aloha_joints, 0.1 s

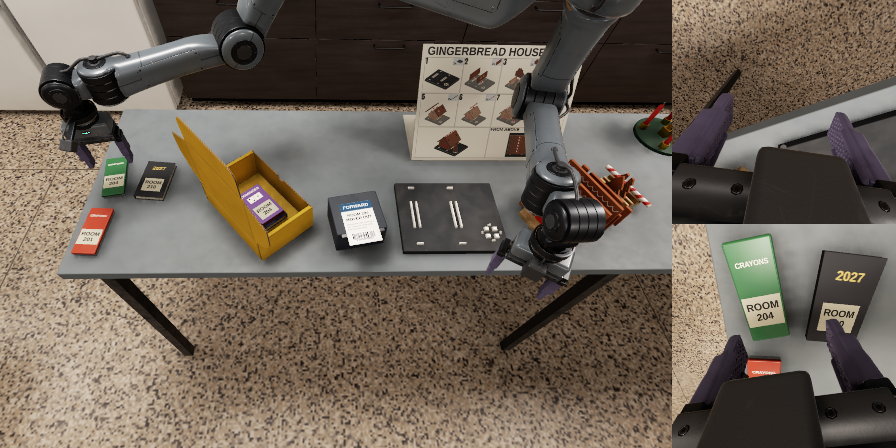R joints 26 17 31 60 7 -91 93, 491 -581 959, 0 0 -100, -70 72 0, 78. L joints -21 -2 17 122 19 -102 -35, 283 366 976, 0 0 -100, 0 -100 0, 94. Torso joints 627. Base. Camera 775 211 1678, -48 -26 -83, -52 85 3
[-0.360, -0.038, 0.297, 2.130, 0.331, -1.786, -0.616, 1.00, 0.454, 0.305, 0.549, 1.040, 0.125, -1.585, 1.624, 0.83, 0.627, 0.000, 0.000, 0.000]

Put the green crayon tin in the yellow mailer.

[-0.360, -0.038, 0.298, 2.130, 0.331, -1.786, -0.616, 1.00, 0.543, 0.348, 0.533, 0.856, 0.129, -1.486, 1.640, 0.83, 0.627, 0.000, 0.000, 0.000]
